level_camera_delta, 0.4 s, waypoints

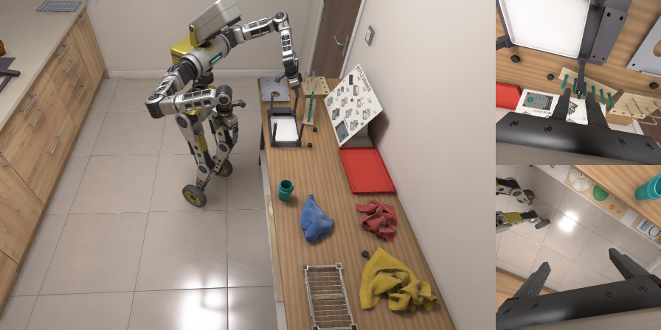R -70 956 1001, 0 100 0, 71 0 -70, 110. L 305 1054 1443, 34 94 1, -2 0 100, 28. Base. Camera 1238, 2 76 65, 100 -3 0

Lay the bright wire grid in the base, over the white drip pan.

R500500500 L500467500500500500500 B500500500
